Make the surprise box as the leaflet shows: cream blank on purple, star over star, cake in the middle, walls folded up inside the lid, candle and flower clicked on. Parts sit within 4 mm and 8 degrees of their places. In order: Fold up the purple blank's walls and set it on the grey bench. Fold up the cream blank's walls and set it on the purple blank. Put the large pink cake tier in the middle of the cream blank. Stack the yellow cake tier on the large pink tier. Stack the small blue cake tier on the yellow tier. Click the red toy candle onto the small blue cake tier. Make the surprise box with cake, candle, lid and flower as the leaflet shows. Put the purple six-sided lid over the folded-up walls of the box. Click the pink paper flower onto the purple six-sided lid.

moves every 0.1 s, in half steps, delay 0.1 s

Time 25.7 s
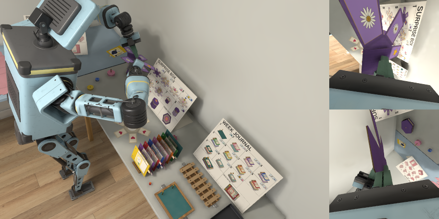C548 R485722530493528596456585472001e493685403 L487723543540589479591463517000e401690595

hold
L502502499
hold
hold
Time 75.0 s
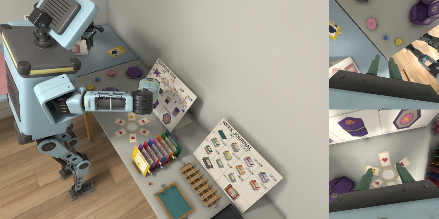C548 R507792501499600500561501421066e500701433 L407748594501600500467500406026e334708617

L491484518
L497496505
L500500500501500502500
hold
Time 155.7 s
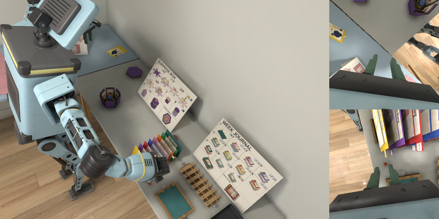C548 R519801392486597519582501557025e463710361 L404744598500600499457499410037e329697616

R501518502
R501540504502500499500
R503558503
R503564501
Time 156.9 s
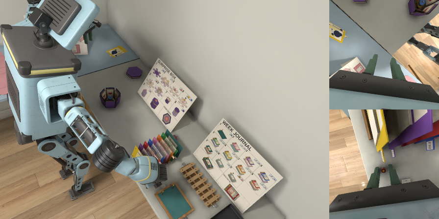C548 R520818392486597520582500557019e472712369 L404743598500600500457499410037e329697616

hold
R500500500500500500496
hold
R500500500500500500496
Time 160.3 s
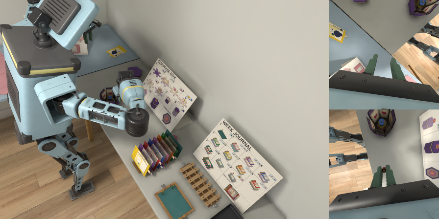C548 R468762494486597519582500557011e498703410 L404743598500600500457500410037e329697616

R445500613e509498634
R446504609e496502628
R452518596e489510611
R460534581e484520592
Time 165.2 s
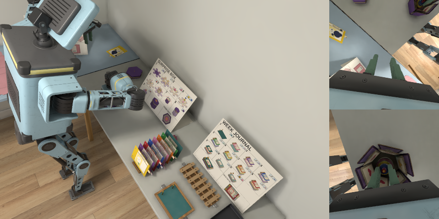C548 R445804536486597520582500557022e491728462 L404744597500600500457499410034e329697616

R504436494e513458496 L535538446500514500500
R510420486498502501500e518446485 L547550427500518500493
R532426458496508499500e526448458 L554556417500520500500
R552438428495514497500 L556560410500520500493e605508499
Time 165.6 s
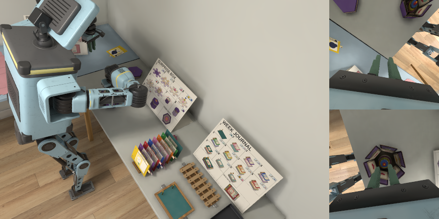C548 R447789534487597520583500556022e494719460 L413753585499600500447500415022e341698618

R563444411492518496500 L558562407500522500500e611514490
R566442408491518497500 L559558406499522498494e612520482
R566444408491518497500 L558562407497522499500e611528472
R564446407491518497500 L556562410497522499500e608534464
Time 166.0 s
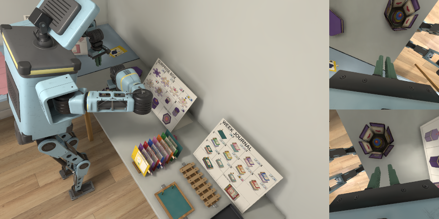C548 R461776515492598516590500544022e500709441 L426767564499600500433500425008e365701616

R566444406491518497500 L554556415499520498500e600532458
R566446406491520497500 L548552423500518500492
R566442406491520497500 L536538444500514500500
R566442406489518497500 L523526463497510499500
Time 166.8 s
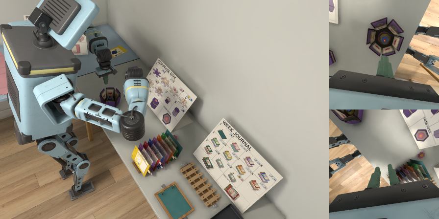C548 R490751474499600504599500517022e493697397 L439781543499600500421499439000e393711603

R543464439492512501500
R529476461494508500500
R515488482
hold
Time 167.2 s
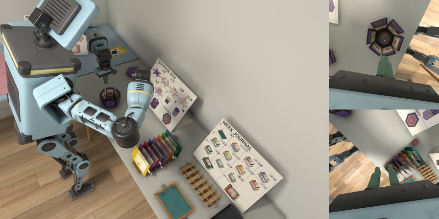C548 R498744462499600500600501509022e487696387 L439781543499600500421499439000e393711603

hold
L514508504
L532516508
L552524512503500501500
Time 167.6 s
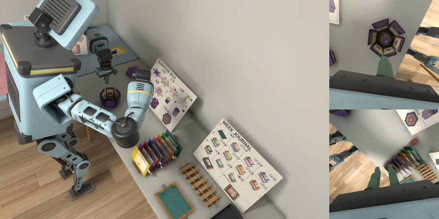C548 R498744462500600500600500509022e487696386 L441782544499600500421499439000e393711603

L566530516
L573538518
L570540519500498500500
L551544515
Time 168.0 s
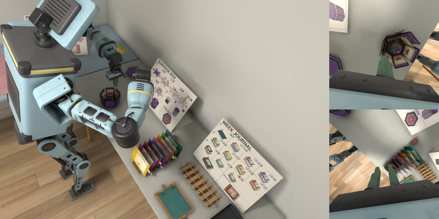C548 R498744462500600500600500509022e487696387 L456790548498600501421499439000e399715598

L530548509502500499500
L512544504
L502536499
L500520500
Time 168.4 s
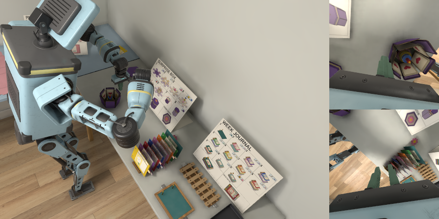C548 R498744462500600500600500509022e487696387 L461799550498600502421500439000e403721593

L500506500
hold
hold
L492498494
L486498490499500498500
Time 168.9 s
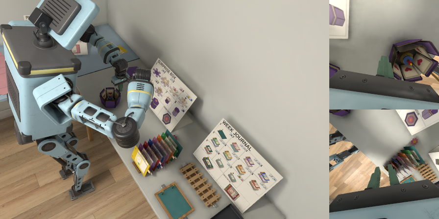C548 R498744462500600500600500509022e487696387 L461801549499600502421500439000e403722593

L484498489
L484498489501500497500e497490503
L491498492
L499498498
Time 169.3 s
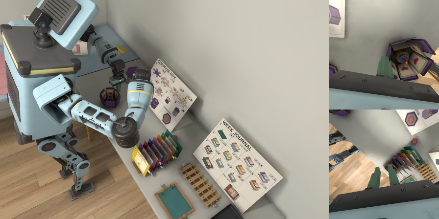C548 R498744462500600500600500509022e487696386 L458800547500600502421501439000e402721594

L504502513498496501500
R500500500 L508500529500494500500
L488500546500486500500
L463498554500478500500
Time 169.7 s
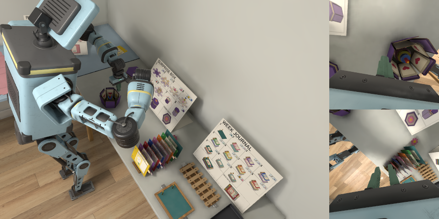C548 R498744462500600500600500509022e487696386 L459800550500600502423502437000e401721595

L448498539500476500500
L444500515500476500500
L449502500500480500500
L459500497500486500500
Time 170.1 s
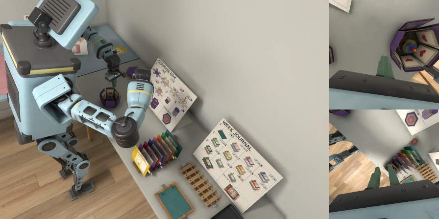C548 R498744462500600500600500509022e487696386 L448800558500600502435502424000e391720603

L476500497
hold
hold
hold
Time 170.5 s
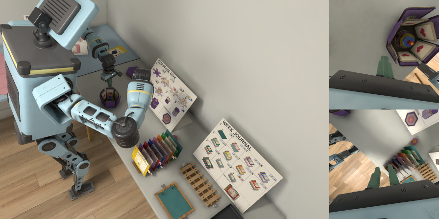C548 R498744462500600500600500509022e487696386 L443800557501600502440502420000e388720605

L501500491
L503502482501500502500
L504502480
L504502482
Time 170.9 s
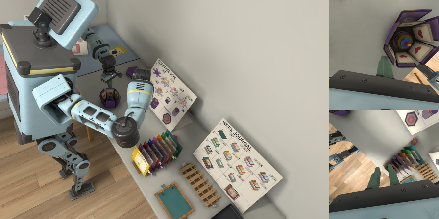C548 R498744462500600500600500509022e487696386 L443800555500600502440501420000e389721604

L503500489
L497500499
L491500511
L479500520500494500500
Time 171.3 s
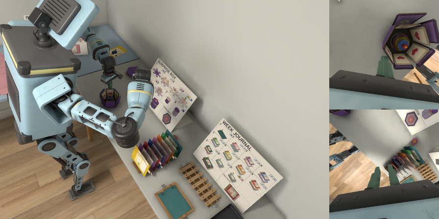C548 R498744462500600500600500509022e487696386 L443800553500600502440502420000e391721603

L455498511502484499500
L436500492502476499500e468498519
L444502470500476500500
L462500456500478500500
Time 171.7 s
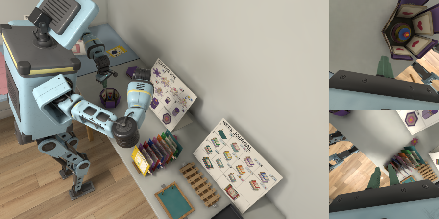C548 R498744462500600500600500509022e487696386 L432800553500600503451503413000e385721607

L478500453500482500500
L487502460498486501500
L493502479
R500500500 L496500495
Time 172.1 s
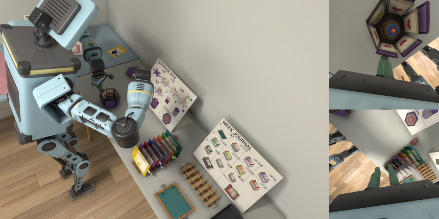C548 R498744462500600500600500509022e487696386 L428801544500600502462502408000e386724605

hold
hold
L507500496
L514500491
L516500491
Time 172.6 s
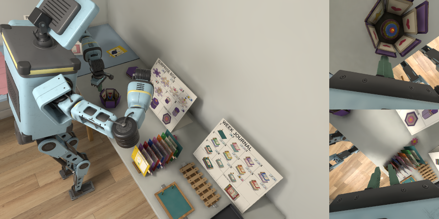C548 R498744462500600500600500509022e487696386 L428800544500600502462502408000e387724604

L515500493
L509500497
L499500498500498500500
L484500497500494500500
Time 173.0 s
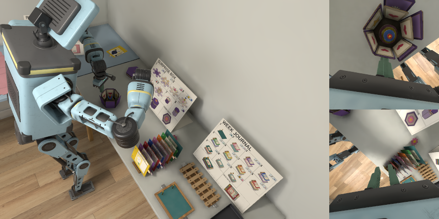C548 R498744462500600500600500509022e487696386 L431800542500600502462502408000e390725603

L470500491500488500500
L464502468500470500500
L466502442500454500500
L491500435500452500500e537530465
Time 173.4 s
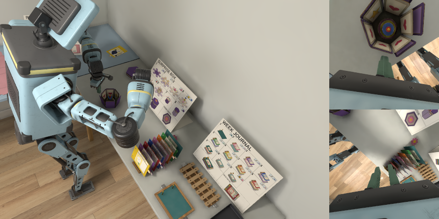C548 R498744462500600500600500509022e487696386 L426801539500600502474502404000e388727603

L516500442500456500500e542524461
L527502453500464500500e536520463
L524500465500472500500
L513500481500484500500
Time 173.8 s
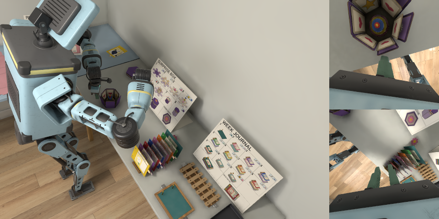C548 R498744462500600500600500509022e487696386 L427801526500600503506503400000e396733595

L504500494
hold
hold
L509500508498500501500
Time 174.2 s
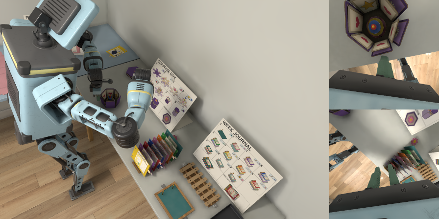C548 R498744462500600500600500509022e487696386 L429801524500600503513503401000e399734592

L517498513
L520498515497500499500
L517498513
L509498509498500501500
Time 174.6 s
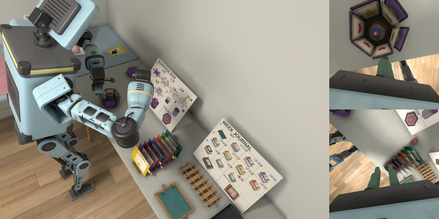C548 R498744462500600500600500509022e487696386 L432801526500600501513501401000e398734593

L503500501
L495502485500494500500
L493502466500486500500
L511500446500470500500
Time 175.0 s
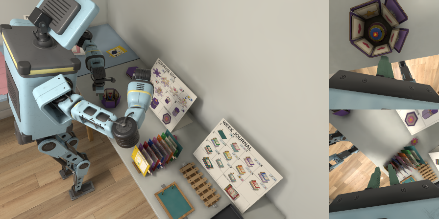C548 R498744462500600500600500509022e487696386 L432801525500600501517501401000e398734593

L534500438501456502500
L551500458501452502500
L560500484500456500500
L555500501499464498500
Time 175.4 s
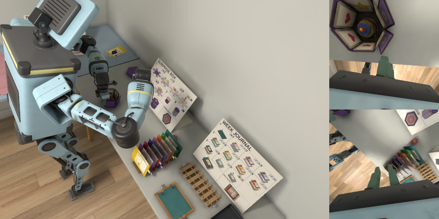C548 R498744462500600500600500509022e487696386 L441801515499600501547501412000e405738583

L544500504499472498500
L526500502500484500500
hold
hold
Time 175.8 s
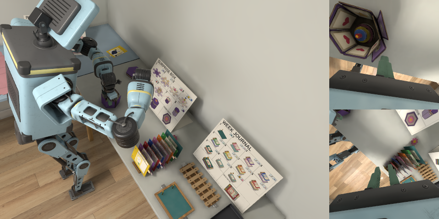C548 R498744462500600500600500509022e487696386 L449801515499600501561501421000e407739579

hold
L498500513
L497500524501502497500
L497498528
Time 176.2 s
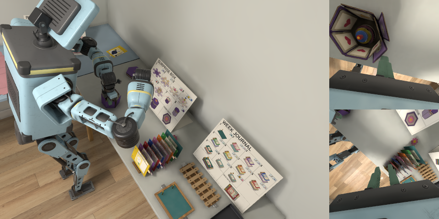C548 R498744462500600500600500509022e487696386 L449801517500600501561501421000e407739580

L496498525501500497500
L499500515
L503500503
L511500488500494500500
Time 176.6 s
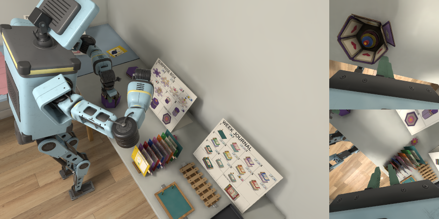C548 R498744462500600500600500509022e487696386 L448800521501600502561500421000e404738584

L524500477500486500500
L549500484499470503500
L570500500499456503500
L561500524500452500500
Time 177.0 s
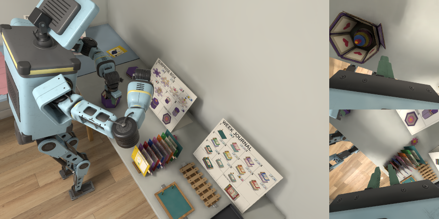C548 R498744462500600500600500509022e487696386 L456800518500600501573501432000e408739579

L540500546499456498500e499494509
L525500551499464498500
L516500543499472498500
L508500525500484500500
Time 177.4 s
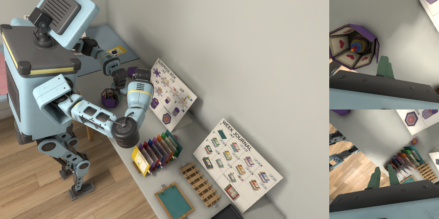C548 R498744462500600500600500509022e487696386 L465800527501600501591500458000e408738579

hold
hold
hold
L491500505
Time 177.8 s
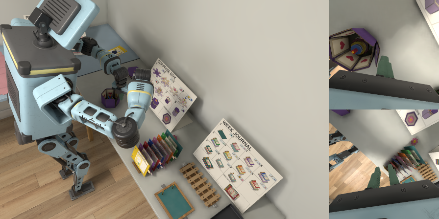C548 R498744462500600500600500509022e487696386 L465800529501600501592500462000e408738580

L480498509502500499500
L474500511
L477500508502500499500
L487500504
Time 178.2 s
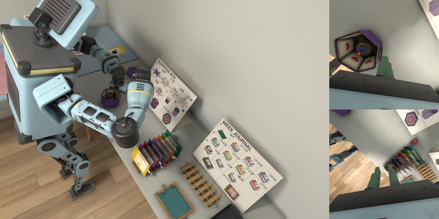C548 R498744462500600500600500509022e487696386 L461800531501600502592500462000e405738582

L498498501
L511492496
L516478492
L491454492
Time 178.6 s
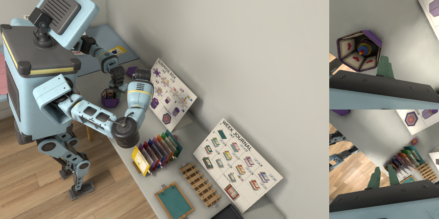C548 R498744462500600500600500509022e487696386 L462799530501600503592500462000e405738583

L456434494
L429434496
L418444496
L429462496
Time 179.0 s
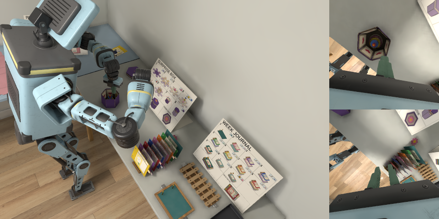C548 R498744462500600500600500509022e487696386 L451786529502600503592499462000e403734588

L453476497
L477488499
hold
hold
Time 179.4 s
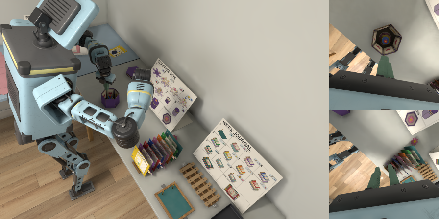C548 R498744462500600500600500509022e487696386 L442781528501600503592500462000e400733592

L499500498
R500498500
R500486500
R500472500
R500460500
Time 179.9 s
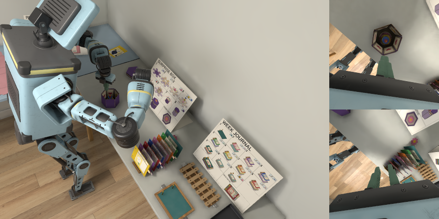C548 R498743462500600500600500509022e487696386 L442781528501600503592500462000e400733592

R500452500
R500458500
R500470500
R498484501
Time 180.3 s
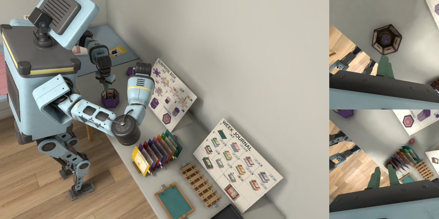C548 R498733462500600500600500509022e487693387 L442781528501600503592500462000e400733592

hold
R500500500
hold
R500504500 L500502500
R503518501499500503500e511534507 L498516501498500501500e501526502
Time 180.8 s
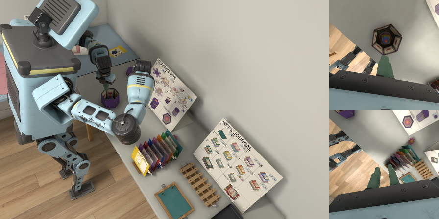C548 R498731462500600500600500509022e488692388 L442781528501600503592500462000e400733592

R503538501e523578513 L497536499499500503500e504566501
R503552501499502503500e526602515 L497550499e508592499
R502544499e523598513 L503544501e510588499
R497534499e520590515 L501536502e510578499
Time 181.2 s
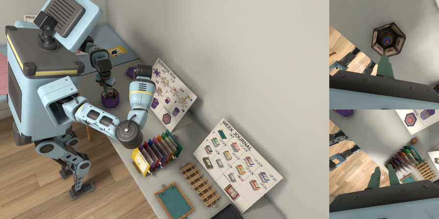C548 R498739463498600499600502508022e491707390 L442788528499600501592501462000e401745592

R496522499501500497500e519580519 L501522502501500497500e511566496
R497506499e513548513 L503506503503500497500e509540495
R500496500501500497500e504516505 L503498503e503514495
hold
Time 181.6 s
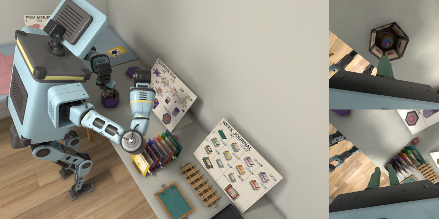C548 R498744462499600500600501508022e495723393 L442794528501600502592500462000e403759591

hold
R500504500
L501500502
L506492513500494500500e500484513
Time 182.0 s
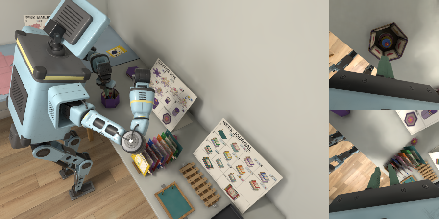C548 R498744462500600500600500508022e495723393 L442793528501600503592500462000e403759590

L512482530500486500510e499464528
L521484550498476501506e491444543
L529492568498466501503e482432552
L539496590498456501500e472448549
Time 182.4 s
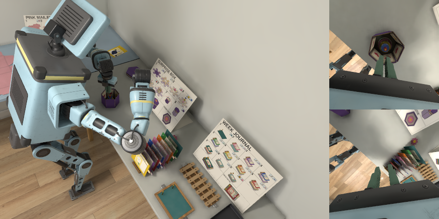C548 R498744462500600500600500508022e495723393 L445791535501600503596500472002e402752596

L544500608498450501504e463474540
L546502613498446501500
L547500615498446501500
L547502615500446500500
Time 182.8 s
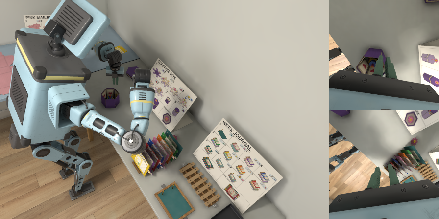C548 R498744462500600500600500508022e495723393 L454790557500600502600500509008e395744605

L549500614500446500505
L548502613500444500500
L548502613500444500500
L547502611500446500500
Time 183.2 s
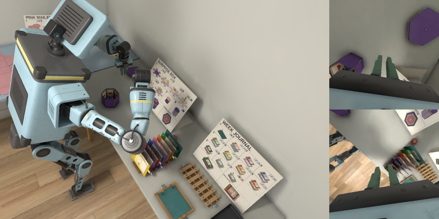C548 R498744462500600500600500508022e495723393 L465790583499600501587501549013e392742607

L547502609499448498504
L540506594499454498500
L534506575500462500500
L528512560502466499500
